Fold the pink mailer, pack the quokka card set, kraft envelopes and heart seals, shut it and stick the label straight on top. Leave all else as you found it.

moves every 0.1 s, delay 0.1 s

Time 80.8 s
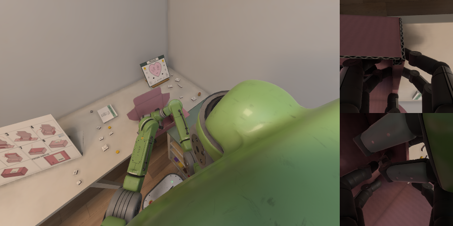C555 R459665347424564493439425473042t518465646i518523645m482535646r482465647e527625278 L459674335475591532420499440008t518512644i518489642m482488644r482512645e460628241 E459554

R504510500i500480492 Lm500509496
R505513500i500481493
R505515500i500481494 Lm500510496
R504517500i500480494 Li500508497m500510496
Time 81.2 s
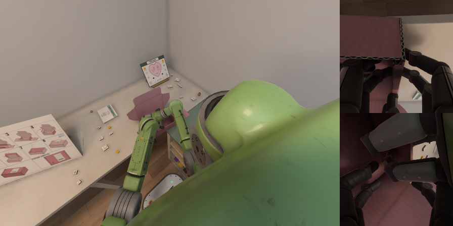C554 R460666348423564492440425473049t518465646i518530645m482535646r482465647e527625278 L458674335474591532420499440008t518512644i518489642m482488644r482512645e460628241 E459554

R503519500i500478495
R502520500 Lt500499500i500507497
R502520500i500470495 Lm500510495
R501518500i500466495 Lt500498499
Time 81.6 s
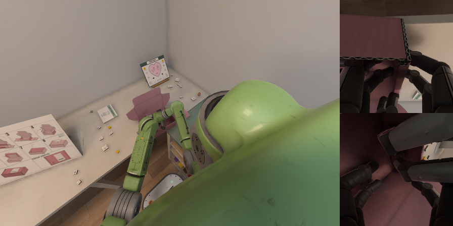C554 R461669349422563492441424472063t518465646i518544646m482535646r482465647e526626280 L458674335474591532420498440006t518513644i518491642m482490644r482513645e460628241 E459554

R499516499i500461494 Li500506496
Ri500457493
Rt500499501i500454492 Lt500497499
Ri500452491 Li500505497
R499511498t500495501i500455492m500503500r500497500 Lt500499500i500498502m500504499r500497499
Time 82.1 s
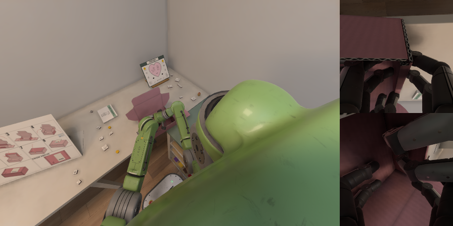C554 R461670350422562491442423472066t518466646i518548646m482535646r482465647e526627280 L458674336474591532420498440006t518513644i518491641m482490643r482513645e459628241 E459554

R500501499501500497500i500454491 L498500500t500491497i500509499m500514495r500484494
R504490500501500498500t501495500m500503500 L499500501t500483492i500521491m500525487r500473486
R512480504503498494500t500499500 Lt500482491i500525487m500530483r500473485
R522473510505495489500 L499500501i500524486
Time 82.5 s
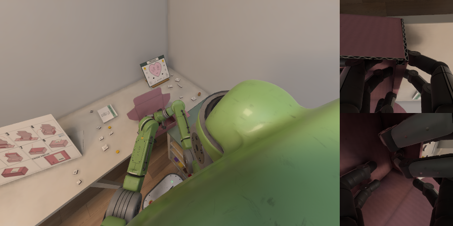C554 R462667349422561491443423473059t518461647i518536647m482537646r482463647e527626280 L458674335474591531420498440004t518511644i518491643m482490644r482509644e460628241 E459554

R527466513507493486500t500501500i500502500
R528464511508490484500i500515504 L500500500m500528483
R524460505510486482500i500527507 Lt500489495i500515493m500520490r500483492
R520457500510483480500i500523504 Li500514493m500519490
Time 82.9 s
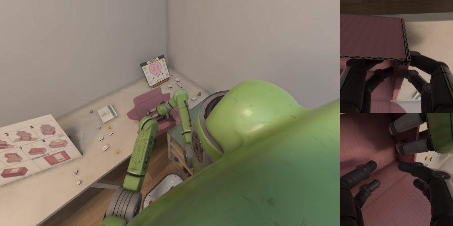C555 R473656353434575490433436461037t518461647i518514642m482538646r482462647e526620284 L458674335474591531420498440003t518511644i518492642m482491644r482510644e460627241 E459554

R517456496511481480500e493477515 Lt500488494i500516492m500521489r500482491
R514461495510482482500i500508501e493480512 L500498499t500486493i500519490m500524487r500478489e500502500
R509475497507488489500e495488507 L499488498501500499500t500488495i500516492m500521489r500482491e499499500
L497479497t500489495i500515493m500519490r500483492e498496499
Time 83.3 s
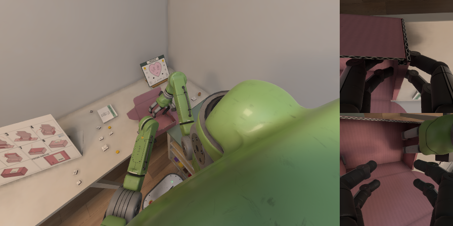C555 R481639353459591489432462437059t519461647i518536646m482538646r482462647e524610290 L458674335474591531420498440004t518512644i518492642m482490644r482510644e460628241 E459554

R500498498500499499500e499500501 L489477491501499498500e495496493
Re499498501 L480482483501499498500t500488495i500517491m500521489r500482492e496499494
L471489476501498499500t500486493i500521488m500525486r500479489
L466495472501498500500t500484492i500524486m500528483r500476487
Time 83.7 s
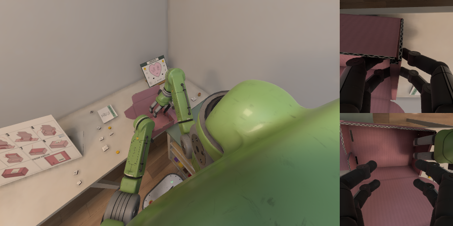C555 R482638353463592490434466433060t519461647i518538647m482538646r482462647e524610290 L454667332476592532421501439004t518512644i518491643m482490644r482510644e458628238 E459554

L464498471500498500500t501483491i500525484m500529482r500475486
L464498472500497500500
L465499472
L465499471500497501500
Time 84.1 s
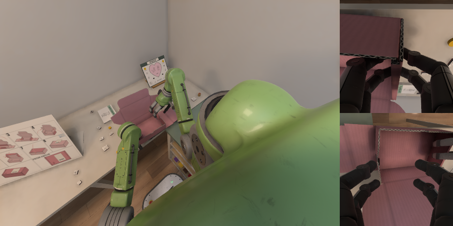C555 R482638353463592490434466433060t519461647i518538647m482538646r482462647e524609291 L440665321476592532423502437003t519511644i518492643m482491644r482510644e455630228 E459554

L465498471500497501500
L465498471
L465498472500498500500
L464499472500497500500
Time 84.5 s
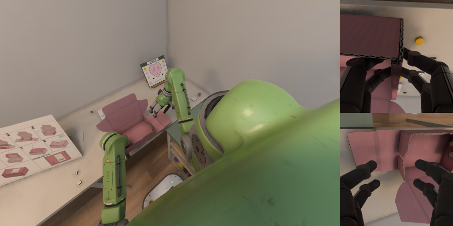C555 R482638353463592489434466433060t519461647i518538647m482538646r482462647e524609291 L425665309474592531425501434003t519511644i518492643m482491644r482510644e453632218 E459554

L464498472500497500500
L468498474500497501500
L481499483
hold
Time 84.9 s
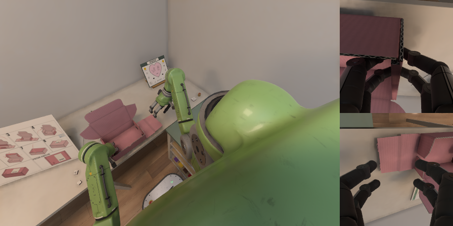C555 R482638353463592490434466433060t519461647i518538647m482538646r482462647e524609291 L411664299474592530427502432003t519511644i518492643m482491644r482510644e453632212 E459554

hold
Lt500484492i500526483r500476487
hold
hold
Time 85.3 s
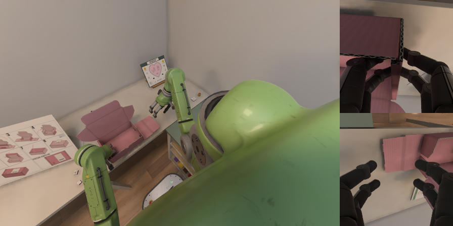C555 R482638353463592490434466433060t519461647i518538647m482538646r482462647e524609291 L409665297473592530428501431003t519511644i518492643m482491644r482510644e453632211 E459554

hold
hold
L500493498502500498500
L500488498504500497500
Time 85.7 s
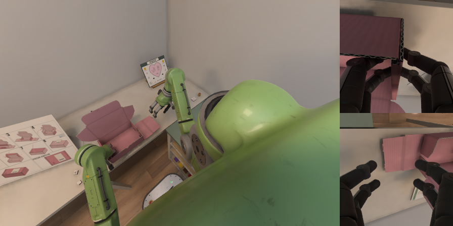C555 R482638353463592490434466433060t519461647i518538647m482538646r482462647e524609291 L409665297473592530428501431003t518511644i518492642m482491644r482510644e454632211 E459554

L500486499504500496500
L500487499503500497500
L500491499502500498500
hold
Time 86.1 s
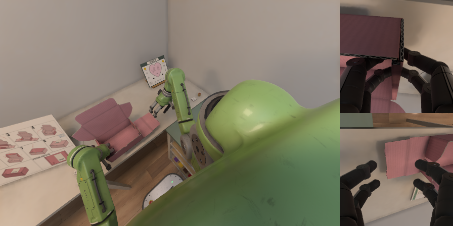C555 R482638353463592490434466433060t519461647i518538647m482538646r482462647e524609291 L409660297477591534428507431003t518511644i518492642m482491644r482510644e453631211 E459554

Li500526482m500529481r500476488
hold
E502500
E518500
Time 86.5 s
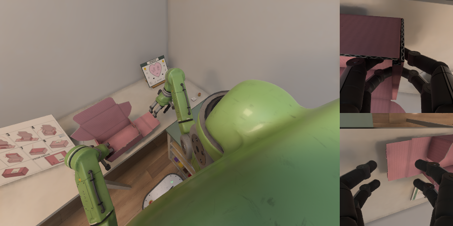C555 R482638353463592490434466433060t519461647i518538647m482538646r482462647e524610291 L409659297477591534428508431003t518511644i518492642m482491644r482510644e453631211 E459554

E548501
E583502
E611503
E623504
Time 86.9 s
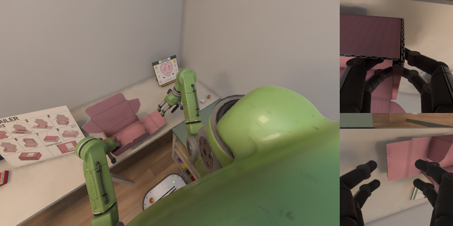C555 R500638354462592495424466444060t519461647i518538647m482538646r482462647e532609286 L420659310483591537418508443003t518511644i518492642m482491644r482510644e451631218 E467555

E616503
E590503
E555501
Lr500477488
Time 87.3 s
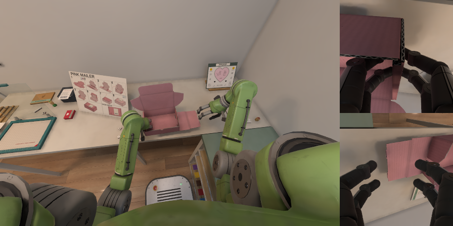C555 R556638340464592513407466485060t519461647i518538647m482538646r482462647e554609265 L465659338502591541401508487003t518511644i518492642m482491644r482510644e450630242 E495555

hold
hold
Li500527481r501477489
hold
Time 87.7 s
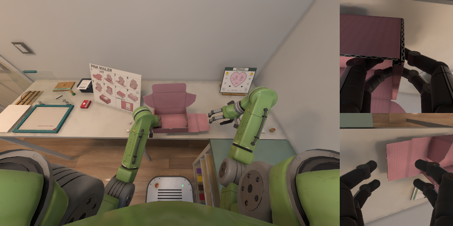C556 R566638335465592516406466494060t519461647i518538647m482538646r482462647e556609260 L474659341505591541400508496003t518511644i518492642m482491644r482510644e451630247 E500556

hold
hold
B499504500
B498511500
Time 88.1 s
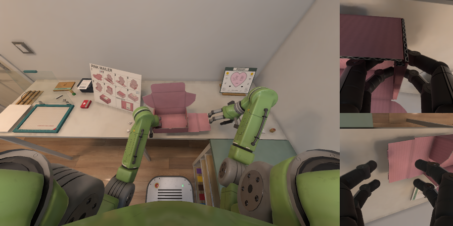C556 R566638335465592517406466494060t519461647i518538647m482538646r482462647e557609260 L475659341505591541400508496003t518512644i518493642m482491644r482511645e451630247 E500556

B498519500
R496498498 B497526500
B496533500
B494539500
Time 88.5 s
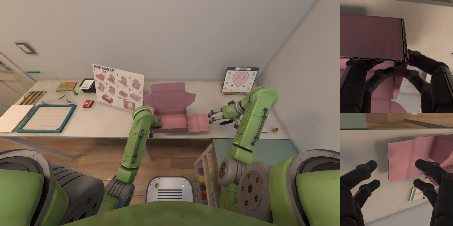C556 R565638335465592517406466494060t519461647i518538647m482538646r482462647e555609260 L473658341505591541400507496003t518512644i518493642m482491644r482511645e449630247 E500556

B494545500
B493550500
B493555500
B492559500
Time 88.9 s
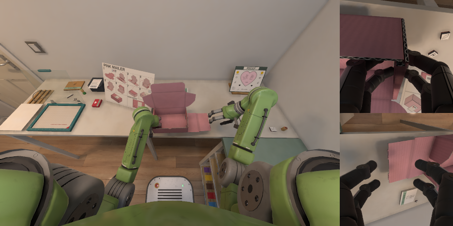C556 R566638335465592517406466494060t519461647i518538647m482538646r482462647e556609260 L474658341505591541400508496003t518512644i518493642m482491644r482511645e450630247 E500556

B492563500
B491566500
B491569500
B490570500
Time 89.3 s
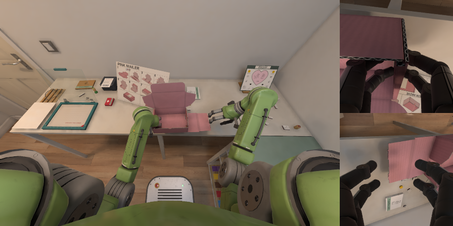C556 R566638335465592516406466494060t519461647i518538647m482538646r482462647e556609260 L474659341505591541400508496003t518512644i518493642m482491644r482511645e450630247 E500556

B490572500
Lt500484493i501527481m501528481r501477489 B490572501
B491571501
B491569500
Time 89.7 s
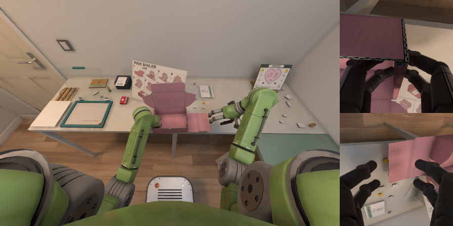C556 R566638335465592517406466494060t519461647i518538647m482538646r482462647e556609260 L474658341505591541400508496003t518512644i518493642m482491644r482511645e451630247 E500556

B491568500
Lt500483492i501525482m501527483r501475488 B491566500
B492563500
B492558500
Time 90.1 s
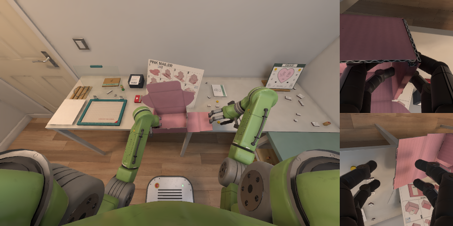C556 R566638335466592516406466494060t519461647i518538647m482538646r482462647e557609260 L475659341506591541400508496003t518513645i518494641m482492643r482511645e451630247 E500556

B493553500
B493548500
B494543500
B495537500
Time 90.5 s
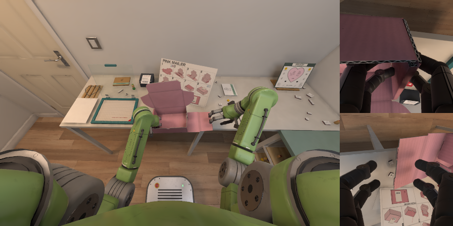C556 R567638335466592517406466494060t519461647i518538647m482538646r482462647e558609260 L475659341506591541400508496003t518513645i518494641m482492643r482511645e452630247 E500556

B496530500
Lt500482491i501524483m501526483r501475487 B497523500
B498516500
B499510500
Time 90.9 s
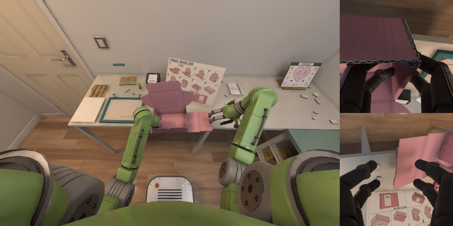C556 R567638335466593517406466494060t519461647i518538647m482538646r482462647e558609260 L475659341506591541400508496003t518513645i518494641m482492643r482511645e452630247 E500556

hold
hold
hold
hold
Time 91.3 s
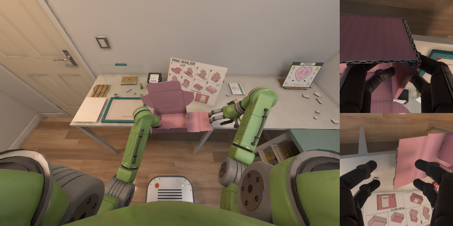C556 R566638335466592517406466494060t519461647i518538647m482538646r482462647e557609260 L475659341506591541400508496003t518513645i518494641m482492643r482511645e451630247 E500556

Li501524484m501526484r501475487
hold
hold
hold
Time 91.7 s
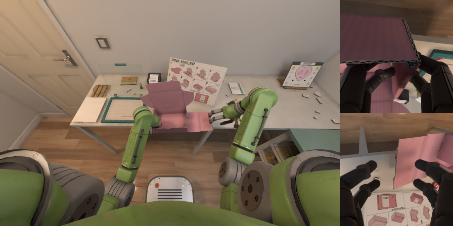C556 R566638335465592517406466494060t519461647i518538647m482538646r482462647e556609260 L474659341505591541400508496003t518513645i518494641m482492643r482511645e451630247 E500556

hold
L501506509500500504500
L502512518500501508500
L502516523500501510500
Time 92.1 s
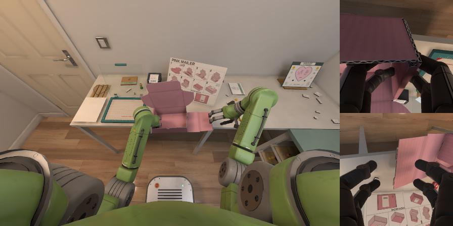C556 R566638335465592517406466494060t519461647i518538647m482538646r482462647e557609260 L474660342504591541400506496003t518513645i518494641m482492643r482511645e451631248 E500556

L502516523501501510500
L502516520501500508500
L502515515501500506500
L500515508501500504500
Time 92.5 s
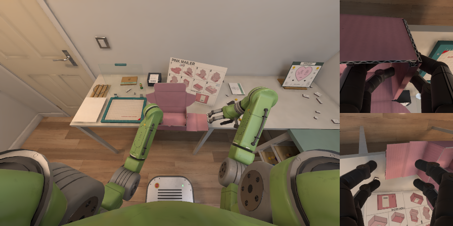C556 R566638335465592516406466494060t519461647i518538647m482538646r482462647e556609260 L475667352491591540400492497003t518513645i518494641m482492643r482511645e455631257 E500556

L499514503i501524484m501526485r501474487
L499513500
L499512499
L500507499
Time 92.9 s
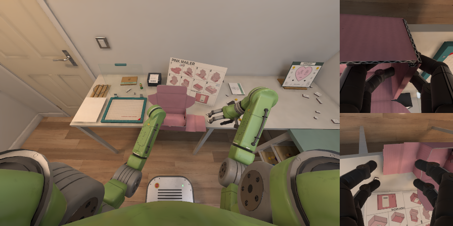C556 R566638335465592517406466494060t519461647i518538647m482538646r482462647e556609260 L475673354488590541401488497003t518513645i518494641m482492643r482511645e455633259 E500556

hold
hold
hold
R490518493500500507500 L500500499t500490496i500513493m501514493r501486494
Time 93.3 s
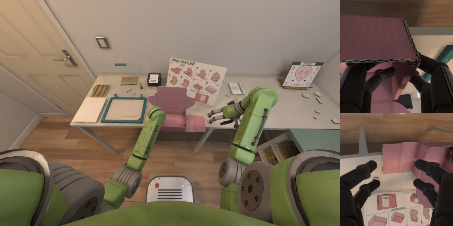C556 R566638335465592517406466494060t519461647i518538647m482538646r482462647e556609260 L475675355488590541401488497003t518513645i518494641m482492643r482511645e455633258 E500556

R480537487500501513500 L500500500500500500500t500501500i500501500m500501500r500499500
R475549484500501516500 L501499500i500499500m500499500r500501500
R477549485501501515500 Lt500501500i500499500m500499500r500501500
R480550488501501511500 Lt500501500i500498500m500498500r500501500
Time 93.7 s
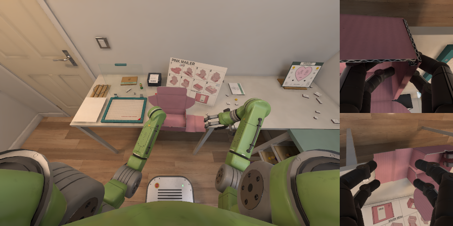C556 R560650331453586517412453495060t519461647i518538647m482538646r482462647e554617255 L475675355488590542401488497007t518515646i518492642m482491644r482513646e455633258 E500556

R484548492500500506500 Lt500502500i500498500m500498500r500502500
R491531495500500502500 Lt500510500i500488502m500488501r500511500
R497511498 L499499500499500500500t500515501i500481504m500482502r500517500
L500499502494501499500t500518501i500476504m500478502r500519500
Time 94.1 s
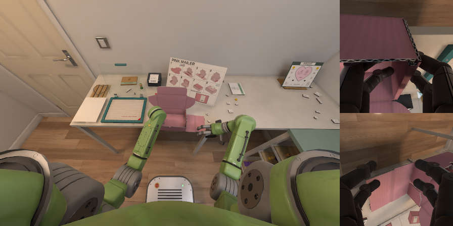C556 R553668328443581517418443495060t519461647i518538647m482538646r482462647e552626250 L476675355488590541401488497015t518519646i518488642m482486644r482517646e455633258 E500556

L501498504489502498500t500516501i500478503m500480502r500518501
L501499505487503498500t500510500i500486501m500486501r500511500
L500500505486503498500r500506500
L501504505488503498500i500497500
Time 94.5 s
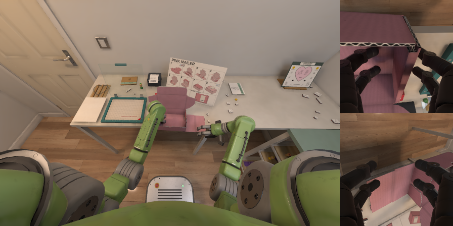C556 R553668328444581518417444495060t519461647i518538647m482538646r482462647e551627249 L476675356490595530401490501061t518539647i518462647m482462647r482539647e457630266 E500556

L500507504490502498500
L500510501
L499510499498501499500
L499510498
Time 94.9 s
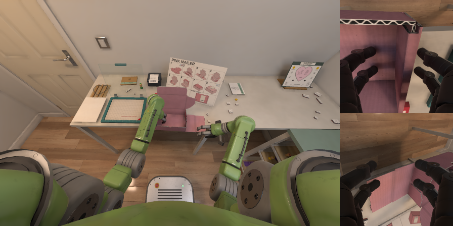C556 R553668327444581517417444495060t519461647i518538647m482538646r482462647e551627249 L476677357494598517400493505065t518541647i518460646m482459647r482540647e459627274 E500556

hold
Li500497502
hold
Li500496503
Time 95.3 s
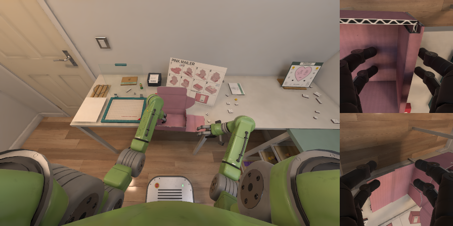C555 R553669328444581518417444495060t519461647i518538647m482538646r482462647e551627250 L477677358496599516400495506064t518541647i518461645m482459647r482540647e458627275 E500556

hold
Li500495503
hold
R500500501
Li500494503
hold
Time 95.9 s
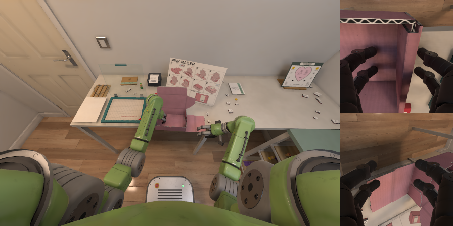C555 R553668328444581518417444495060t519461647i518538647m482538646r482462647e551627250 L477677358496599516400495506064t518541647i518461646m482459647r482540647e458627275 E500556

hold
R499513501 Li500493502
R499527502
R500532504500499501500
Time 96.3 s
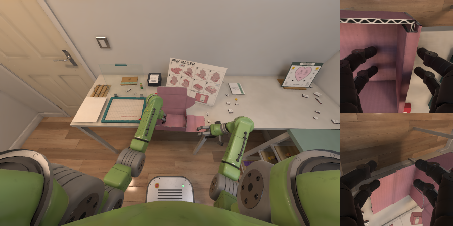C555 R553672328444581517418444495060t519461647i518538647m482538646r482462647e552627250 L477677358496599516400495506064t518541647i518461647m482459647r482540647e459627276 E500556

R500528507 Li500492502
R501517514
R501505519
R501491514
